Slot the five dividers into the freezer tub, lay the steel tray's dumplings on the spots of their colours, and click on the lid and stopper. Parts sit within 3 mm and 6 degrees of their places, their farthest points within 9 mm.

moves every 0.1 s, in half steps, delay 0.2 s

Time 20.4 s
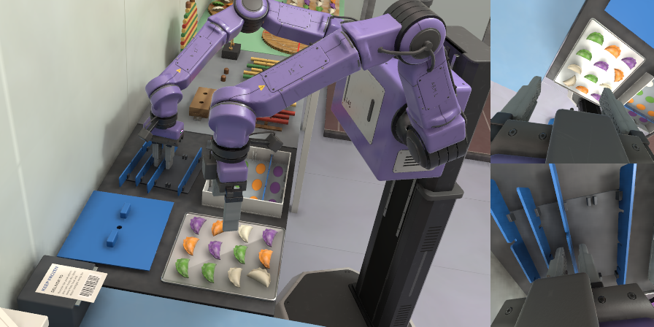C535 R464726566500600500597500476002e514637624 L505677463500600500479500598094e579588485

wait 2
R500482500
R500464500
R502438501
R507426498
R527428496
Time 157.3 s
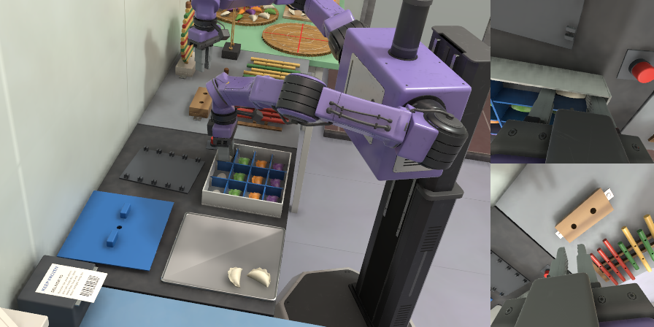C535 R485694648500600500561500579018e559642687 L507728579512599498517500598049e542640514

hold
hold
hold
L500482500
L501462498
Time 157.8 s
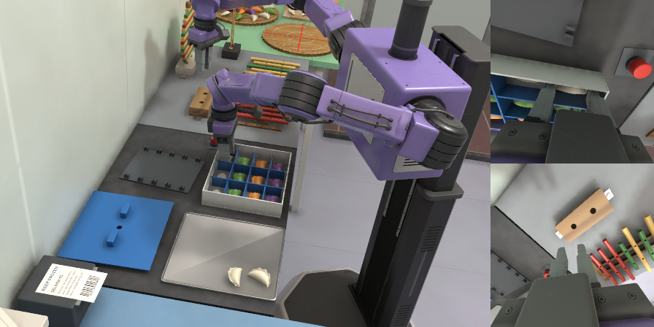C535 R485694648500600500561500579018e559642687 L507726579512599498517500598049e542639514

L501440490
L503432478e506456470
L505440453e504456449
L507458429500500500507e505458428
L510478400501498504500e508458406
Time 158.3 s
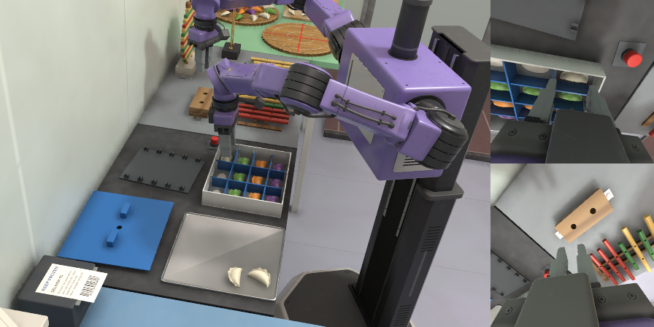C535 R485694648500600500561500579018e559642687 L507716576511599498517500598049e543631510

L510492379500498506500e515458389
L512500363501496509500e524462375
L511506352501496511500e534466370
L513508346503496511500e544472367
L514508342502496513500e554478368
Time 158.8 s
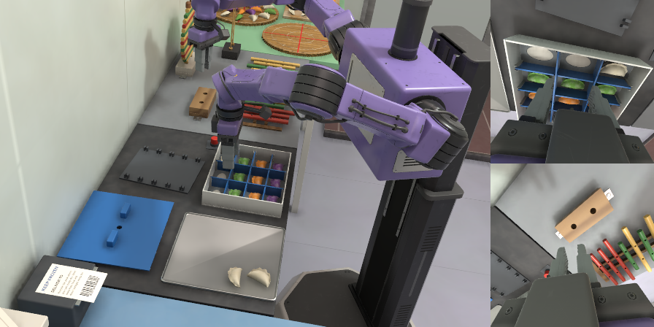C535 R485694648500600500561500579018e559642687 L509713551506600499516500599056e546623487

L514508342500496513500e564486371
L514508342500496513500e572494376
L514508342501496511500e581502381
L512508342501496511500e588512386
L512508342500496513500e596518393
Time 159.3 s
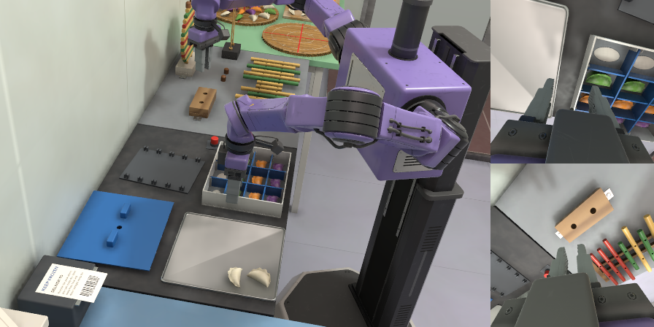C535 R485694648500600500561500579018e559642687 L512715519497600501513500599056e559620460

L512508342500496513500e605526400
L513508346500496513500e608534409
L512510350501496511500e609544420
L509520364499498508500e592546438
L507532382e567544457
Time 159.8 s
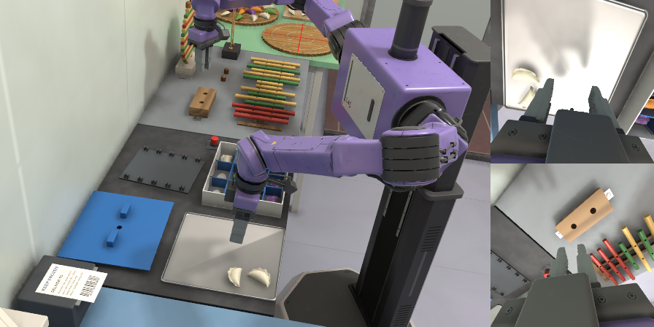C535 R485694648500600500561500579018e559642687 L514716487487599502510499599056e581626439

L502540417e535534476
L498542449e507522492
L497532478e497516497
Le494508500
hold
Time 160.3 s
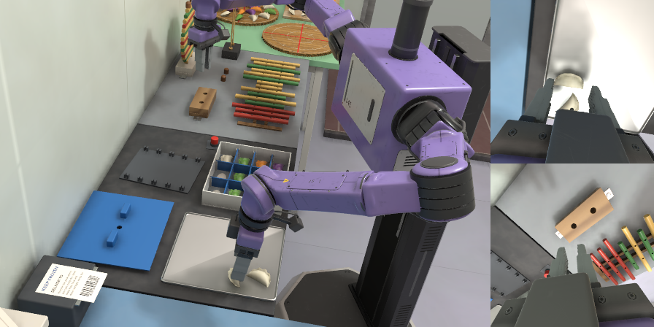C535 R485694648500600500561500579018e559642687 L515723470486599502510500600056e589633433

hold
hold
hold
L500500500500500500507
hold
hold
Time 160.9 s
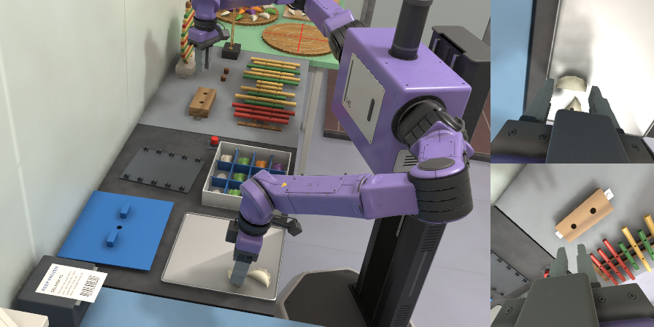C535 R485694648500600500561500579018e559642687 L515724470486599501510500600059e589633433

hold
L500506500500500500495
L498516499
L498524499498502499500
L496528499
L496524501
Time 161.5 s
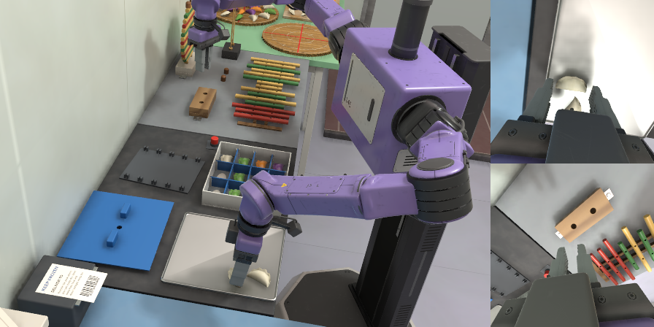C535 R485694648500600500561500579018e559642687 L515725470486599502510500600058e588634433

hold
hold
hold
L502500501
hold
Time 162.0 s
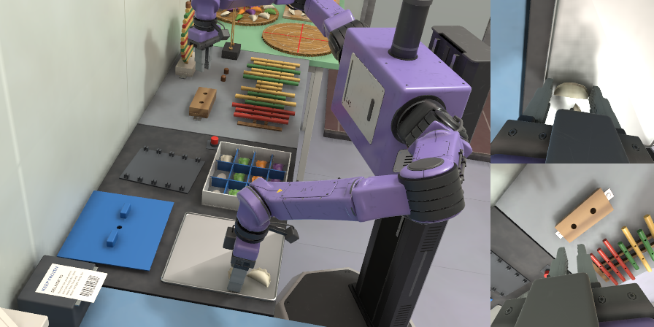C535 R485694648500600500561500579018e559642687 L514729470486599501511501599058e586634434

hold
hold
L500500500500500500495
hold
L500500500500500500497
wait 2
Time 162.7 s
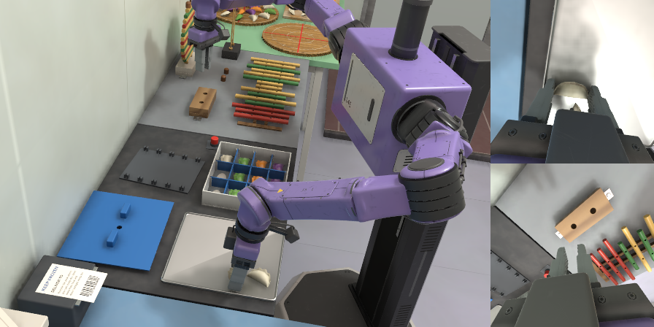C535 R485694648500600500561500579018e559642687 L514729470486599501511501599053e586634434

hold
L500500500500500500497
L500500500500500500496
L500500500500500500490
hold
L500500500500500500504
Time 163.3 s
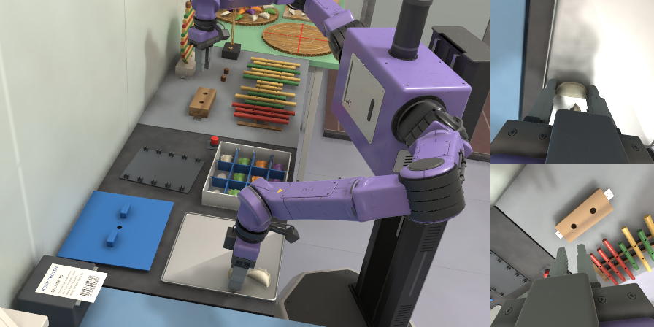C535 R485694648500600500561500579018e559642687 L514729470486599501511501599047e586634434

hold
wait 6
L500500500500500500497
hold
hold
hold
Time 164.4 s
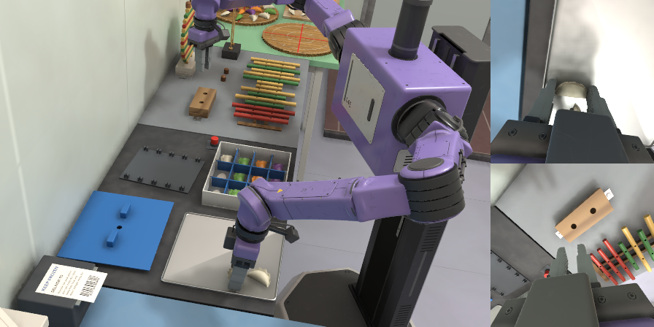C535 R485694648500600500561500579018e559642687 L514729470486599501511501599049e586634434

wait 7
L500500500500500500497
hold
hold
hold
hold
hold
L500482500
L499462502
L498442514
L497434528
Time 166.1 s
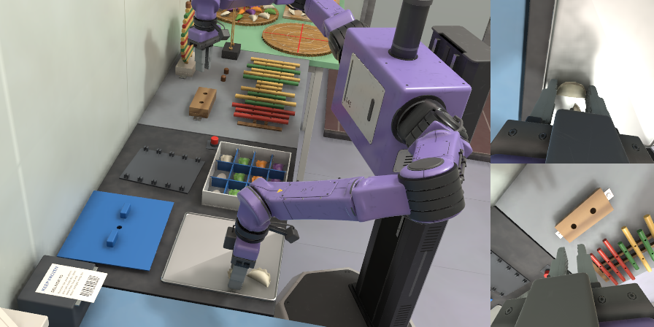C535 R485694648500600500561500579018e559642687 L514728470486599501511501599046e587633434

L495446553
L491462577499500497500e459468529
L488480606500502494500e428468546
L485490628499504489500e407466564
L485496642500504487500e395468581
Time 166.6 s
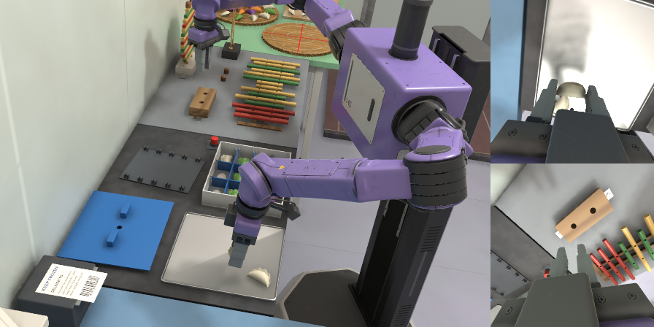C535 R485693648500600500561500579018e559642687 L513717480486599500510501599046e582627438

L484498651501504485500e393474595
L485500655501504485500e398484603
L484500657501504485500e404492612
L484500657498504487500e411502616
L485500655498504487500e420510621
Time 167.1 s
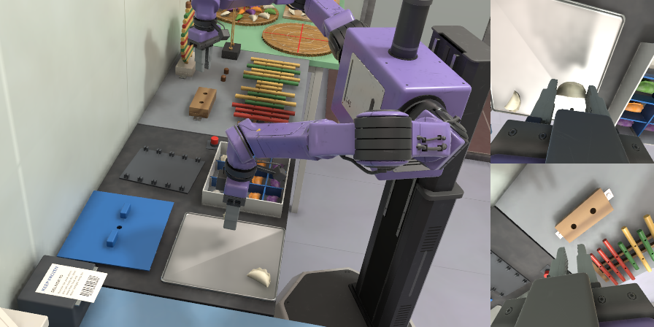C535 R485694648500600500561500579018e559642687 L510716509496600500513501599046e561622458

L484498657500504487500e430518624
L485498655501504485500e442524626
L485498647500504487500e451530623
L488500633500504487500e462534614
L490500606e476528593
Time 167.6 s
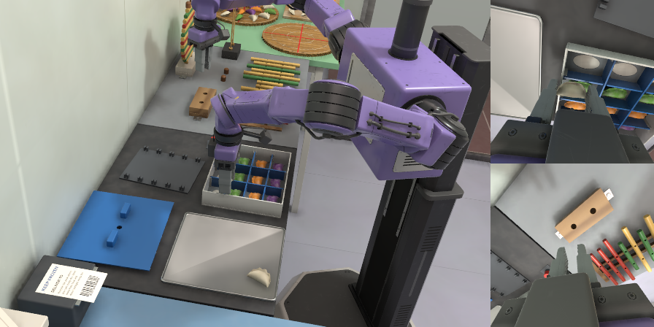C535 R485694648500600500561500579018e559642687 L506716541507600498516501599046e546625484

L492500575500502494500e484526566
L494498542e494514538
hold
hold
L500500500502500501500
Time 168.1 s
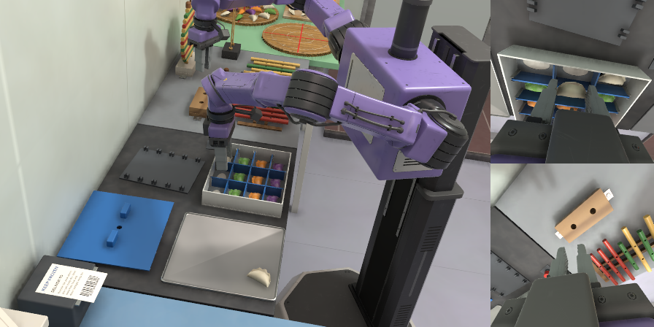C535 R485694648500600500561500579018e559642687 L505716560512599497518500598046e542630498

hold
hold
L499512497
L499524497
L499536497
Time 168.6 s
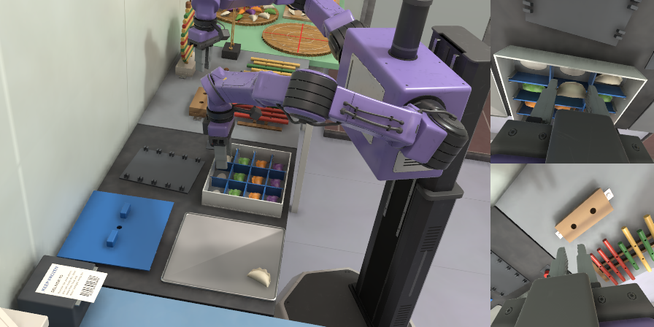C535 R485694648500600500561500579018e559642687 L505716560512599498518500598046e542630498

L499540497
L498540499
L500540500
L500536500
L498534499
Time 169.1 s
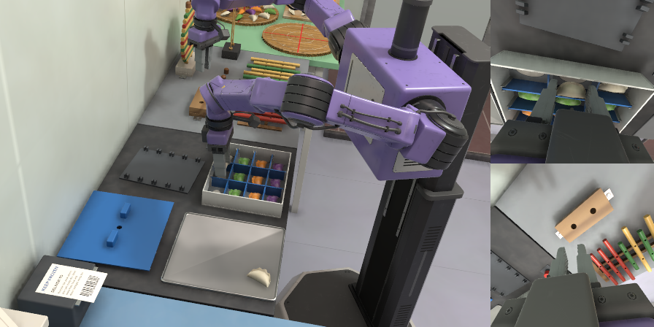C535 R485694648500600500561500579018e559642687 L504724560512599498518500598046e541634499

L498522499
L498510499499500502503
L500494500
L500486500e500498494
L500486500e500498494
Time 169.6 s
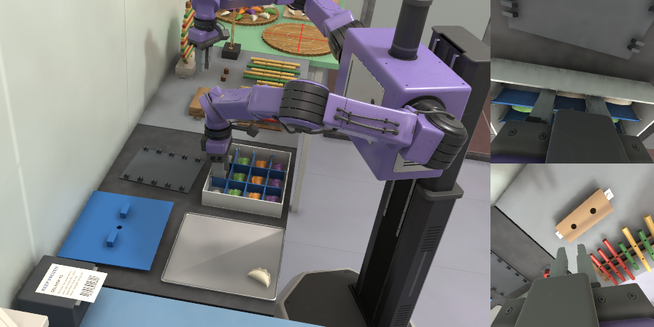C535 R485694648500600500561500579018e559642687 L504729560512599498518500598049e541636500

hold
hold
L500498500
hold
hold
hold
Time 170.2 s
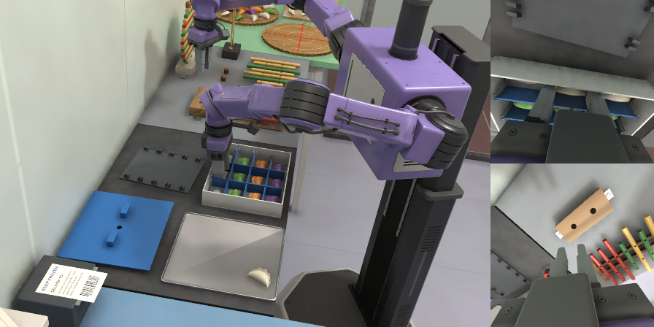C535 R485694648500600500561500579018e559642687 L504727560512599498518500598049e541635499

L501482498
L501462498
L503440492
L506430483
L509438459500502500500e515460454
L516456434500510500508
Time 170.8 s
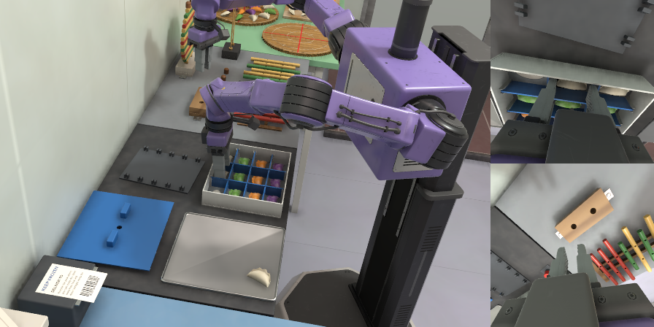C535 R485694648500600500561500579018e559642687 L504720559511599498518500598049e542630497

L521478404501536503500
L526492382504568508500e531490382
L530500365505596510500e543506358
L532506357507612511500e556524344
L534508353510618509500e574538339
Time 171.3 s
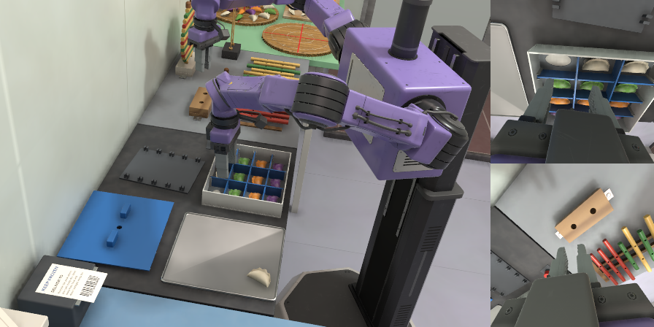C535 R485694648500600500561500579018e559642687 L508713543508600497540500592057e548625477

L534510351511618510500e592550343
L536510352513618506500e608558352
L539510351513618504500e619562369
L539510351514620502500e625562390
L541510351515620501500e627558409
